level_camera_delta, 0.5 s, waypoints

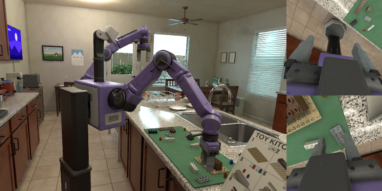R 298 450 794, 0 100 0, 8 0 -100, 44. L 0 -3 1517, 0 100 0, 66 0 -75, 94. Base. Camera 523, 1 18 98, 100 -3 0

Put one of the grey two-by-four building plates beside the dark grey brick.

R484516486500461500500 L499500500 B500500501
